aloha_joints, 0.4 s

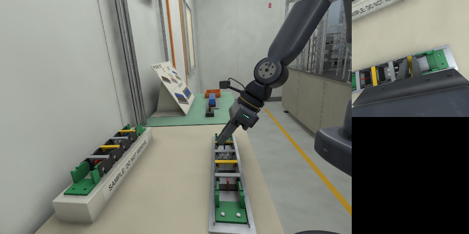R joints 9 28 122 42 -7 146, 468 -86 928, 56 -18 -81, -31 -95 -1, 12. Torso joints 523. Base. Camera 641 442 1179, -8 -95 -30, -99 12 -11
[0.162, 0.484, 2.130, 0.733, -0.129, 2.541, 0.11, 0.523, 0.000, 0.000, 0.000]

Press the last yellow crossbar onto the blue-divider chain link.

[0.161, 0.487, 2.127, 0.759, -0.126, 2.514, 0.22, 0.523, 0.000, 0.000, 0.000]
